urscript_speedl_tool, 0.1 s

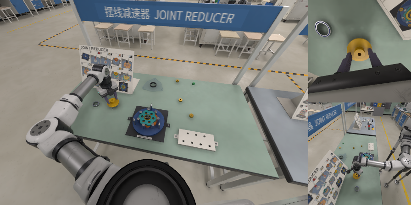R -278 574 528, 0 100 0, 73 0 68, 49. Base. Head -9 49. Camera 1425, 0 75 66, 100 0 0

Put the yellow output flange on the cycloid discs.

speedl(in_tool([-0.001, 0.001, 0.006, 0.00, 0.00, 0.00]), a=5)
rq_move(143)
set_base([0.000, 0.000, 0.00])
set_head([0.00, 0.00])
